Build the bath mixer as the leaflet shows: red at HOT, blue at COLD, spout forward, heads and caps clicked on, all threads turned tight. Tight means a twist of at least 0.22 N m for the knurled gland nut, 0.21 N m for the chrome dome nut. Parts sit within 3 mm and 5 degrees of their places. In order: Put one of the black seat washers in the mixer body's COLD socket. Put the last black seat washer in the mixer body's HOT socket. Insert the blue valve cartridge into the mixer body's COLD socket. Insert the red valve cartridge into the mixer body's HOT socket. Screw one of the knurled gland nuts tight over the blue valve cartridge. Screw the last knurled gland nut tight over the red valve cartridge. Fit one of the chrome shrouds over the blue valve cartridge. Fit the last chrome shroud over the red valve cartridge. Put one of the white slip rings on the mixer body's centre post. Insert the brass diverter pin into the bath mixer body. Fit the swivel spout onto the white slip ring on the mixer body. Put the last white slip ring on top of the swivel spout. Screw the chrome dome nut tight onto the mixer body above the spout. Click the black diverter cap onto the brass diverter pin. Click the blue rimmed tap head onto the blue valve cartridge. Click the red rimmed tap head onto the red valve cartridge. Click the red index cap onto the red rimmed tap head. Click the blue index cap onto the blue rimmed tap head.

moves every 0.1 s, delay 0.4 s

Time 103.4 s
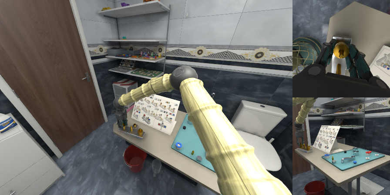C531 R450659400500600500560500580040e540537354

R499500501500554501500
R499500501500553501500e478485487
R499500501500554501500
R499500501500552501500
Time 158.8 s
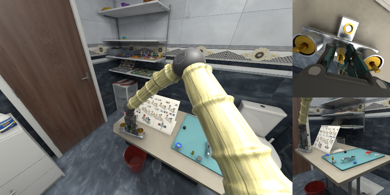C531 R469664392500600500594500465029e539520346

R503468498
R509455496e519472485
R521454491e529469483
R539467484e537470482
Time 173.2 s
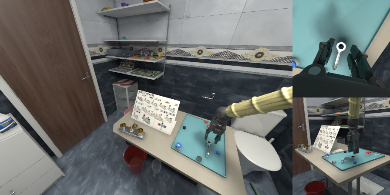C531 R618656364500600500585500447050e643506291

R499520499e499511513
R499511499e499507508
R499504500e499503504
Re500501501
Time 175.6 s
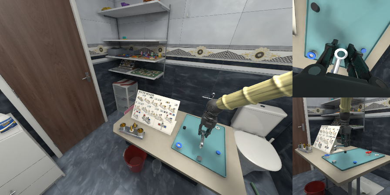C531 R598643367501600500586500449031e634497292

R434498512500496501500e460500529
R434498512500496501500e460501527
R435498512500496501500e460503526
R435498513500496501500e460504524
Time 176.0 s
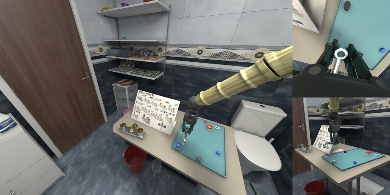C531 R570641372501600500589499454031e616493305

R435498512500496501500e459506523
R435498512500496501500e459507522
R435498512500496501500e459509521
R434498512500496501500e459510519
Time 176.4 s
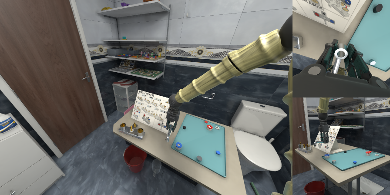C531 R542641378501600500591499459031e598492317

R435498512500497501500e459511517
R436498512500497501500e458512516
R435500512e457514516
R436503511500499501500
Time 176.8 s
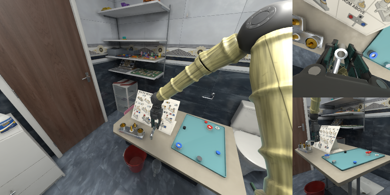C531 R511640384501600500594499466031e574496328

R441509511
R450516509
R467519506e475522513
R486518503e490517510
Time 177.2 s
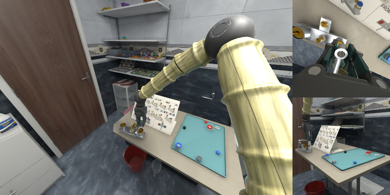C531 R487640388501600500595499468031e559500334

R498513501e498510506
R501507501e500505503
R501503500e500502502
Re500501501
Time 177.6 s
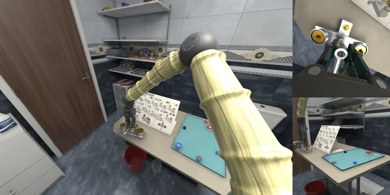C531 R469647391501600500595499468031e542508339

hold
hold
hold
hold
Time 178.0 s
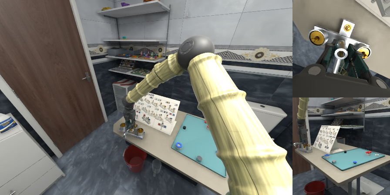C531 R469650392500600500595500468031e541511341

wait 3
R501500499
hold
R500499500
hold
R500499500498500501500
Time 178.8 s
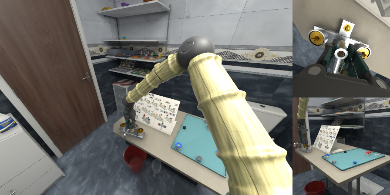C531 R469650392500600500595500468031e541511341

R500500500496500501500
R500501501494500502500
R500502501
R500504500498500501500
R499504499
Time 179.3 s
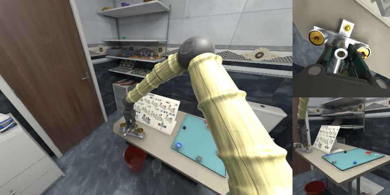C531 R469650392500600500595500468031e542511341

R499504499
R500504500
R500505500
R500504500
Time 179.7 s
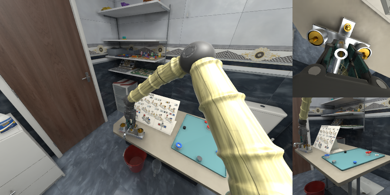C531 R469651392498600494595500468031e545515344

R500504500
R500504500
R500505499
R500505500
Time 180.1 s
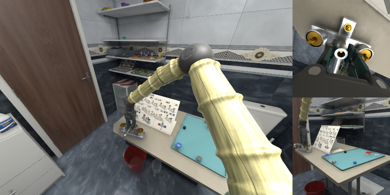C531 R469654392498600494595500468031e544516344

R500504500
R500504500
R500504500
R500504500
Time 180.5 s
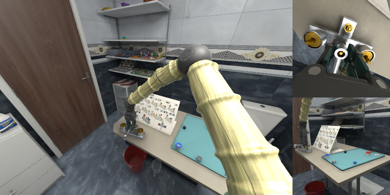C531 R469656392498600494595500468031e543518345

R500504500
R500504499
R500504499
R500504500
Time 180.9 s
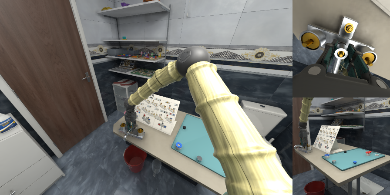C531 R469658392498600494595500468031e543519346

R500504500
hold
hold
R500499500
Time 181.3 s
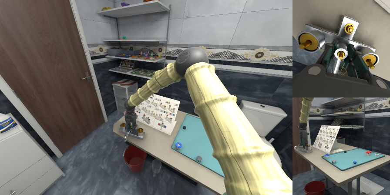C531 R469660392498600494595500468031e542520346

hold
hold
hold
R500500500500500500517
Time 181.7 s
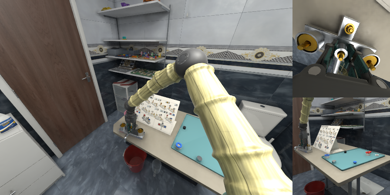C531 R469661392498600494595500468031e542521346

hold
hold
hold
R500495499
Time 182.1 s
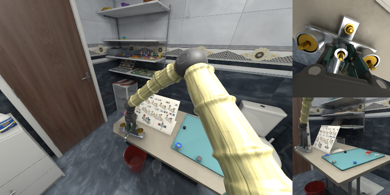C531 R469661392498600494595500468031e542521346

R500482499
R504468499
R516457497e523472486
R532459495e535471484
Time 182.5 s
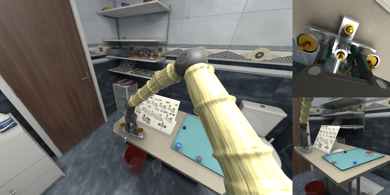C531 R469661392498600494595500468048e542521346

R549472493e543475484
R559487492e547481485
R563495492500501499500e547486486
R564499492e546488486
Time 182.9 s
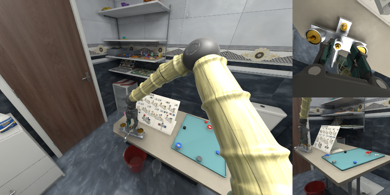C531 R474647391498600495595500468048e547513342

R564501491e545490485
R564501491501500499500e544492484
R563502491e544494483
R563502491e543495481
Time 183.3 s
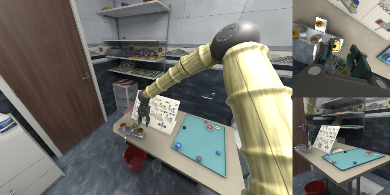C531 R499641388498600495595500467048e566503335

R563502491500501499500e542496480
R564501492501501499500e543497478
R563501492e542499477
R563502493e541502477
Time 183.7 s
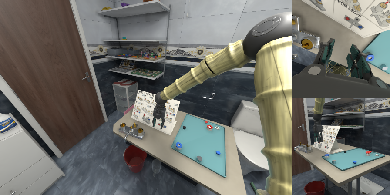C531 R526642384498600496595501467048e586499328

R564502496500501499500e541504476
R564501500501501498500e539506476
R563501503e537509478
R563501507e536511479
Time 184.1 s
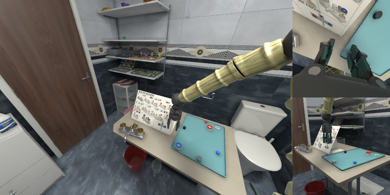C531 R554643380498600497594501467048e606498319

R563501510501500499500e534513481
R563501513e531515483
R561501516501501499500e527517486
R561501519e524519490
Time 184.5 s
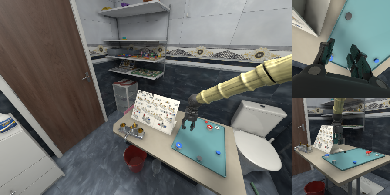C531 R581643381499600498594501466048e624502308

R560501521e521520493
R560501522501500498500e519520495
R561502521e517521497
R560503521e516523499
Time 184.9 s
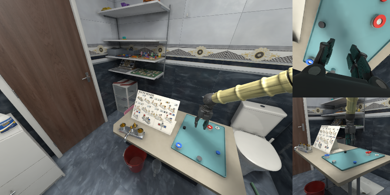C531 R608644386499600499594501465048e639509300

R559506521
R556510520
R548514518
R536517514e506524509
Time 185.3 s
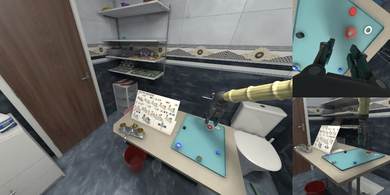C531 R635646395499600499594500465048e648519297

R519515508e504517506
R507512503
R500506502
R497503501
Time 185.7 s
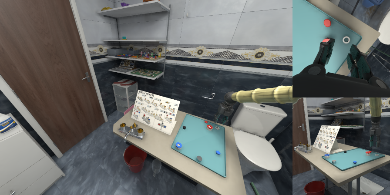C531 R657651403499600499594500465048e653529300

hold
hold
hold
hold
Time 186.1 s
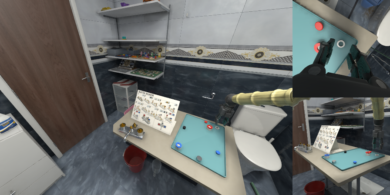C531 R661656404500600499594500465048e653535302

hold
hold
R498498499
hold
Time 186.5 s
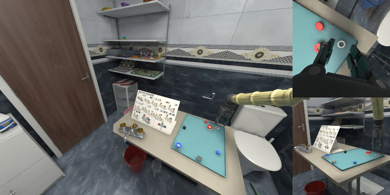C531 R661656404500600500594500465048e654535303

hold
R499510498
R499522497
R499528498
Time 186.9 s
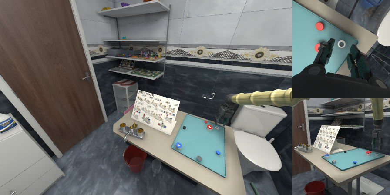C531 R660656404500600500594500465048e654535302

R500527499
R499519499
R499511500501500500500
R499504500
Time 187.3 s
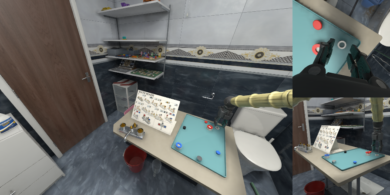C531 R660662404500600499594500465048e654536304

hold
hold
hold
R499499500500500500473
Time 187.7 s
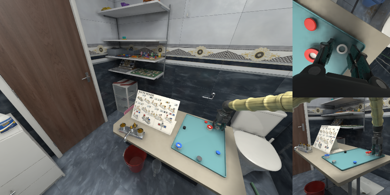C531 R660670404500600500594500465048e653540307

hold
R500499500
hold
hold
hold
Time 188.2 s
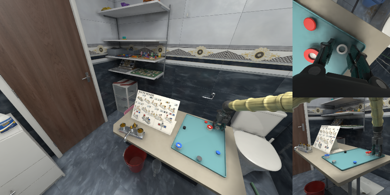C531 R660670403500600500594500465040e653541307

R499491500e502498496
R499476500e503490490
R496459498e502480486
R490445496e500471482
R477448492e497468482
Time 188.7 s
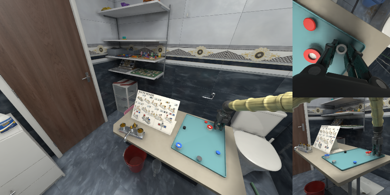C531 R661670403500600500594500465030e653541307

R458462486e492467485
R444477482e488469490
R438487480e486472495
R437493479e485475499
